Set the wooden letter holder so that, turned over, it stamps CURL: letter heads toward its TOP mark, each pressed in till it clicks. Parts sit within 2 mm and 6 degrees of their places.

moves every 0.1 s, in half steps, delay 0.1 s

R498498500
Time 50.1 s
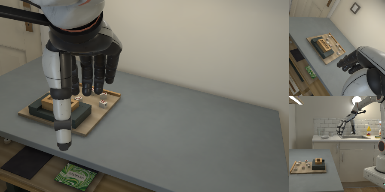C529 R475569349500600501492499600136t521485675i530648677m506649678r482650673l460647646e381494330

hold
Ri501500500m501500500r500485502l500497502
R498500502i503500500m502500500r501441491l502469509
Rm503500500r502417458l509424494
Ri502501500r503432425l510415454
Rr502471436l506448436
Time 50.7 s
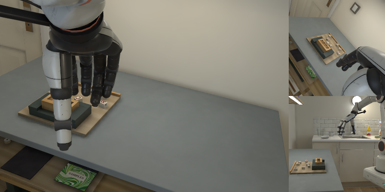C529 R475569350500600500492500600136t521485675i533648677m508649678r484571644l467585649e381494330

Ri501500500r501495468l501487452
Rr501500493l500502483
Ri500499500r501500497l501502492
R495506519498502500500t500506502i500494501m500494500
R489518544494508501500t500511501i500490500m500488500
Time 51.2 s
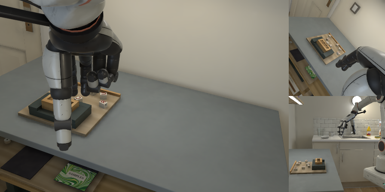C529 R475569351500600500493500600136t521485676i533641679m509648678r486557594l470555585e381494331

R484530572490514502500t500511501i501494499m500488500
R481534589490518500500t500511500m500488500
R478538595491520497500t500505500i500495499m500495500
R478538597495522495500t500505500i500497500m500495500
R478540597499524494500t500504500i500497500
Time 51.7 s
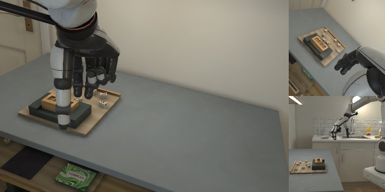C529 R471579371497600491508509599110t522500677i534632678m509632678r486557593l470555585e375493334

R478540595501526494500t500503500i500501500m500498500
R478540595503526493500t500506501i500497500m500497500r499501497l500501497
R478538595507526493500t500501500i500501500m500499500r499500500l500501500
R479538591509526494500t500503500i500499500m500498500r500501500l500500499
R479538591511528494500t500498499m500501500r500500502l500499502
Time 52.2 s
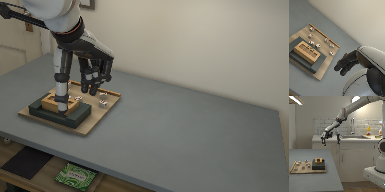C529 R465591400498600492535508593103t522506677i534631678m509629678r486557593l470556584e368492337

R480536583511526494500
R481528568513520494500
R489516542511512494500l501500500
R495506519506506497500
hold
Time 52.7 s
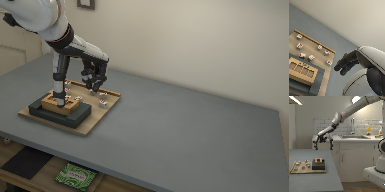C529 R462598415499600499549501587104t522504676i534630678m509630678r486557594l470555585e368492338

hold
hold
hold
R499500506507498493500t500505500i500498500m500497500
R498500513512494486500t500510500i500493500m500491500
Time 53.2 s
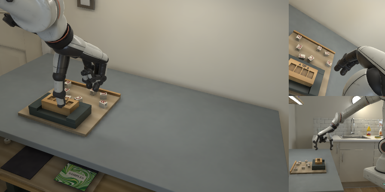C529 R462598415500600500549500587104t522504676i534630678m509629678r486557594l470555585e368492338

R498500513513492484500t500513500i500489500m500488500
R500502514512492486500t500512500i500489500m500488500
R501502516510494488500t500511500i500489500m500488500
R501502516510494488500t500510500i500489500m500488500
R501502516510492488500t499509500i500488500m500488500
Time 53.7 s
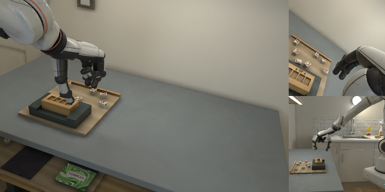C529 R463599420513598511542484589069t522522676i534614678m509611678r486557594l470555585e365492337

R500502514508492488500t499508500i500488500m500488500
R501504516509494490500t500509500i500487500m500488500
R501502518509494490500t500509500i500487500m500488500
R501502520507492491500t500509500i500493500m500495500
R501504520507490491500t500509500i500494500m500496500
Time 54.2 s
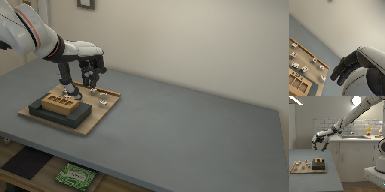C529 R464599426523595520533473590033t521537677i534592678m509591678r486557594l470555585e367492338

R504504524508490488500t500501499i500496499m500497499r500500499l500500499
R505504530508488488500t500499500m500498500r500500501l501500500
R507506539508484488500t500499500i500499500r500500501l501500500
R511510551506480487500t500504500i500498500m500499500r500500499
R514512560501478492500t500501500i500500501m501500500r500500499
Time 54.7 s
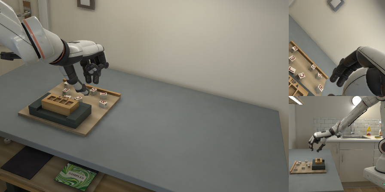C529 R466601435530591529519465592028t521540676i534589678m509589678r486557594l470555585e372493341

R515512564495476497500i499500500m500499500
R514510558492478501500t500504499i500499499m500498499r500500499l500500499
R512510549491482506500t500502501i500501500m500501500r500500501l499500500
R511508541491486508500t500501500i501500500m500500499l500500501
R508508535489488508500t500503500i500498500m500498500r500501498l500500499
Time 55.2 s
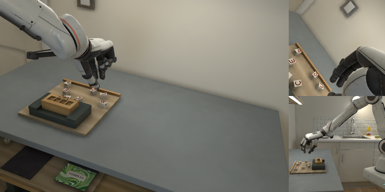C529 R470604451524593528500472596023t521543676i534588678m509588678r486557594l469555584e386497351

R508508533487488508500t500501500i500501500m500500501r500501500l501500500
R509508531488488510500i500501500m500501501
R509510531486490511500r500500501
R509514531486490513500
R509518531486490515500
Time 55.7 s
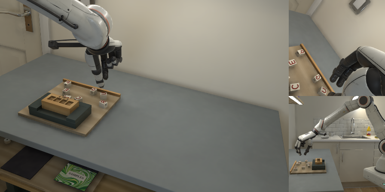C529 R472608459511598516491485598023t521544677i534588678m509589678r486557594l470555585e396504360

R509524527484492515500
R505528519488494510500
R502526512491496508500
R499514504
R498502500500500500500
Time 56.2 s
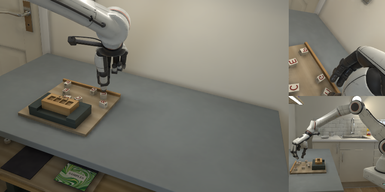C529 R473616465499600504486496599023t521544677i534588678m509589678r486557593l470555585e407515371

hold
hold
R500498498
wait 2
R497496496
hold
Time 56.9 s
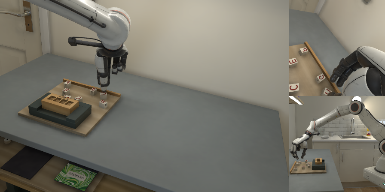C529 R473616465500600505486495599023t521544677i534588678m509589678r486557593l470555585e407515370

R498496498
hold
hold
R500510498
R499520496
R499522496
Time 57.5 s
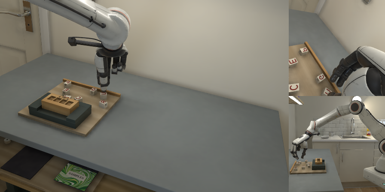C529 R473617464500600505486495599023t521544677i534588678m509589678r486557593l470555585e408516371

R498518498
R498518498
R498518498
R500514498
R498510498t500503500i500498500m500497500
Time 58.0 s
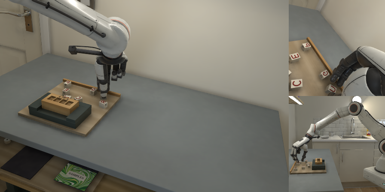C529 R473622464500600505486495599023t521544677i534588678m509589678r486557593l470555585e409517372

R498506498t500505500i500495500m500494500
Rt500505500
Rt500505500i500495500m500495500
Rt500502499i499499500m500498499
Rt500506498i499498499m500497498r500500497l500501498
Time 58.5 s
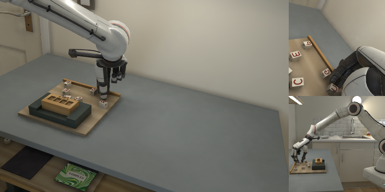C529 R473624464500600505486495599015t521548677i534584678m509584679r486557593l470555585e409518372

Rt501510496i499497498m500496497r500500496l501500496
R498496498500502500500t501510497r500500496l501501496
R492484491500512500500i499495498m499495498r500500496l501501496
R485472484500524500500i499495499r500500496l501501496
R482470481500532500500r500501496
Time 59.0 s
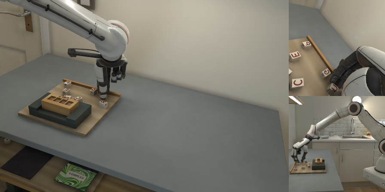C529 R473623464500600505490495599013t522549676i533585678m509583678r486557589l470556580e408516371

R480474479500536500500t500509498r500501496l500501497
R480478479500538498500r499501496l500501497
R480480479500536498500
R480484479500534498500r499501497l500501497
R480486479498534498500
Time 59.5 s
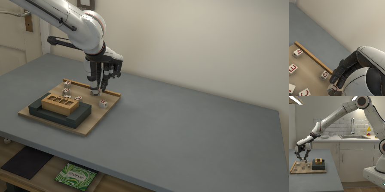C529 R468617458501600505524495597013t521549676i533584678m508583678r486558582l470558575e395505364

R481486483498530500500
R484486487498528500500r500502499l500501499
R487490486498524498500
R488492488498520498500
R490492488498518500500
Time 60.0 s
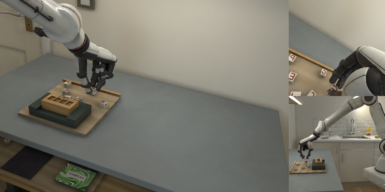C529 R464614454502600504551495586013t521549676i533584678m508583678r486560580l469560572e386499359

R490492490500516500500
R490494491500516500500
R490494491498516498500
R492494491498514498500
R492494491500514500500
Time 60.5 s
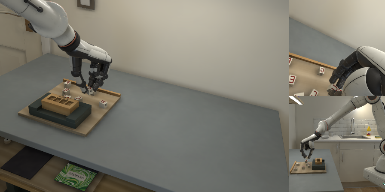C529 R462613451502600503565496576013t521549676i533584678m508583678r486560580l469560572e381497356

R492494491500514500500
R490494491498514500500
R490494490498514500500
R490494490500516500500
R490494490500518500500
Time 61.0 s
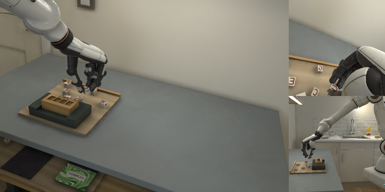C529 R460611449503600503574496567013t521549676i533584678m508583678r486560580l469560572e378496354

R490494490498520500500
R488492488498522500500
R485492486500526500500
R485492482500530500500
R482490481498534500500
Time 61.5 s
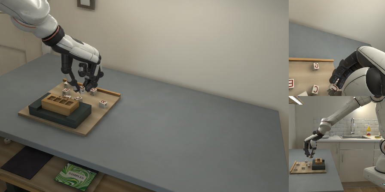C529 R457610446503600503587496550013t521549676i533584678m508583678r486560580l469560572e374495352

R482490481498536500500
R482492481498538500500
R480494479498538500500
R480494479498536500500
R480494479498536502500
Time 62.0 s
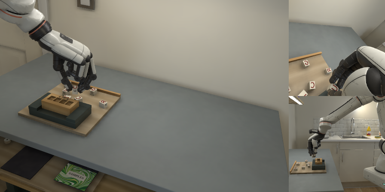C529 R453607440504600502598496517013t521549676i533584678m508583678r486560580l469560572e371494352

R480494479498536502500t499509497m500496499r500501499
R482496479498538502500
R482498481498536502500
R481504481498534502500
R483508483498532502500
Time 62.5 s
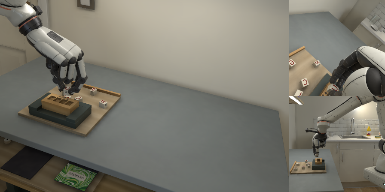C529 R448606435503600501598497482013t520550676i533584678m509584678r486561579l469560572e370494354

R490506488496520503500
hold
R498502498498500502500
hold
R498500498
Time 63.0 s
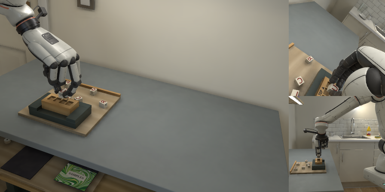C529 R446607432503600500595497468013t520550676i533584678m509584678r486561579l469560572e371495356

R498508498500496502500
R500516498
R500518498500498500500
R500514500
R500510500
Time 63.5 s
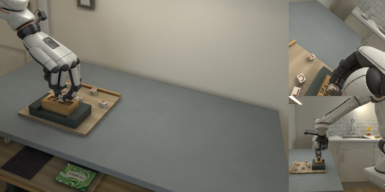C529 R446611432502600500595498470013t520549676i533584678m509584678r486561579l469560572e371495357

R500508498t501509498
R500506498
R500504498
R500502498
hold
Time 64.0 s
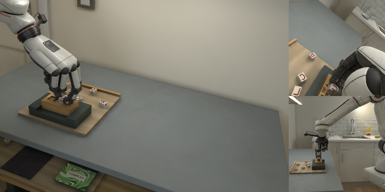C529 R446613432502600500595498470013t521549676i533584678m509584678r486561579l469560572e372496358

hold
Rt501507498i500496499m500496498
R498498500t500502500i500499500m500499500
Rt500499500i500501500m500501500
R500496498t500499500i500501500m500501500
R500488498500500498500t500499500i500502500m500502500
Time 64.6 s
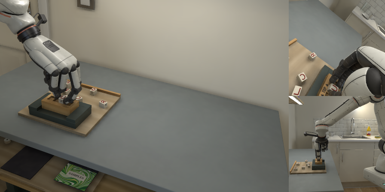C529 R446613432502600500595498470016t521547677i534585678m509585679r486561579l469560572e372496358

R500478498499500496500t500498500i500503500m500503500
R506476497t500496500i500504500m500504500
R513482494m500504500r500499502l500499502
R522490488r500495505l501496504
R528496485r500497508l500498506
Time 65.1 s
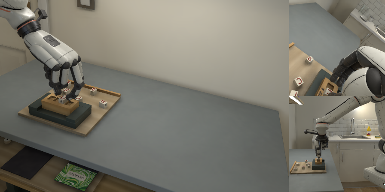C529 R449608431504600499595496470025t521543677i534590678m509590679r486559582l469558574e371495356

R518504489t501500500m500500499r500499505l501497505
R508512497r500500503l501499507
R502518498r500500503l501499506
R500518498
R497518496r500500503
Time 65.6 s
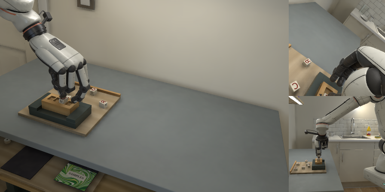C529 R451610430503600500595497470025t521544677i534590678m509590678r486557589l469555583e372495357

Rr500500503
Rt501498500r500500503
hold
R500514498t501495501i500503500m500503500
R500498498t501494501r500500501
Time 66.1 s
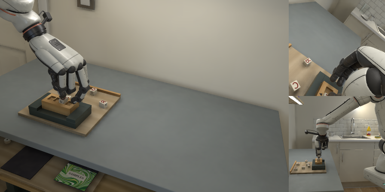C529 R451610430503600500595497470025t521544676i534590678m509591678r486557593l469555584e372495357

R502484500t501494501
R510482509506510489500t500495501
R521490517517520483500t499500500
R529506526520526484500t500502500
R536512530518530487500
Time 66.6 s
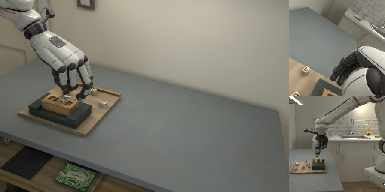C529 R455608433511599507591493460033t521538677i534593678m509593678r486557593l469555584e372496357

R543516535513534494500
R545516539506534501500
R545516539501532506500
R541516536496530511500
R535516528492524514500
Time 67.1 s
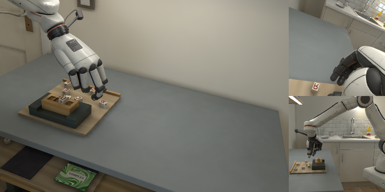C529 R467612443514599509574495433031t521540677i534593678m509593678r486557593l469555584e382504373

R531518525488520514500
R524520520488516514500
R519522517490512512500
R510514509495506505500
hold
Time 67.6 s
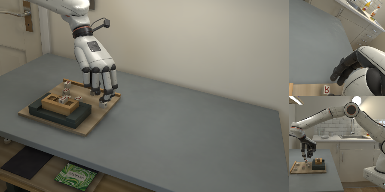C529 R474618449502600497562496422031t521540677i534593678m509593678r486557593l469555584e395521390

hold
hold
R500498498500500500500
R500504498
R500514498
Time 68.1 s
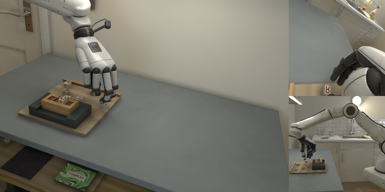C529 R474618449502600497562496422031t521540677i534593678m509593678r486557593l469555584e395523391

R500522498
R500522498
R498518498
R498512498
R498506498t500505500i500494500m500495500
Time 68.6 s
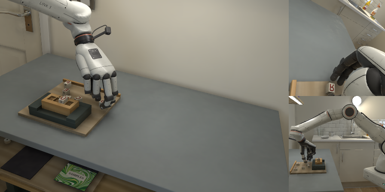C529 R474624449502600497562496422031t521540677i534593678m509593678r486557593l469555584e396525392

R500502498
Rt500505500i500494500m500495500
Rt500505500i500496500m500495500
R498498498t500502499i500498499m500500499
Rt500505498i499497498m500499499r500500498l501500499
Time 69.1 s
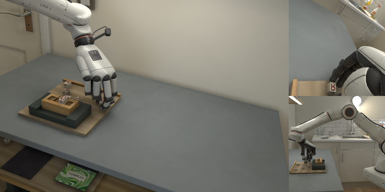C529 R474625449502600497562496422019t521546677i534586679m509586677r486557593l469555584e396525392

R498498498500498500500t501508497i499495498m500498499r500500496l501501496
Rt501509498r500500496
Rt501507498r500500496l501501496
Ri499493499r500500496l501501497
R497496496500502500500i499492498m500499500r500500496l501501497
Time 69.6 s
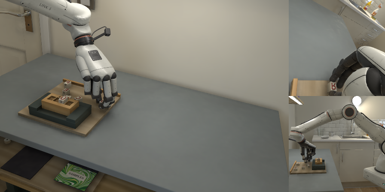C529 R474625449502600497563496422015t521548675i534587678m509584676r486557587l470557579e396525392

R488480492500512500500t502506499r499501496l500501497
R478464490502524500500r499501496l500501497
R472460489502532500500
R467468485500536502500t502508498m500499500r500501497l500501497
R467474483498538502500
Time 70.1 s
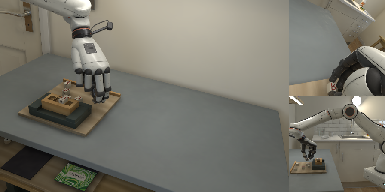C529 R469618447502600498546497411015t521548676i534586678m509583676r486558583l470558575e396524392

R467474483498538502500i498492498r500502498l500501498
R465476484500538502500
R465478484500540502500t503508498r499502499
R467480483500540502500
R467480483500538502500
